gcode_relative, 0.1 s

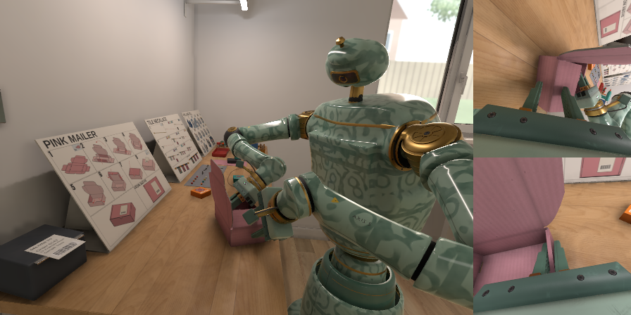R 497 -84 22, 79 3 -62, 3 -100 -1, 10. L 459 93 60, 16 -72 -68, -4 -69 72, 38. Base. Camera 684 625 377, -29 -93 -24, -96 29 5

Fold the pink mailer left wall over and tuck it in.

T1 G91 G1 X0.0 Y0.0 Z0.0 A0.0 B0.0 C0.0 S9.9
T2 G91 G1 X0.3 Y-0.9 Z-0.4 A0.4 B-0.1 C0.0 S38.0
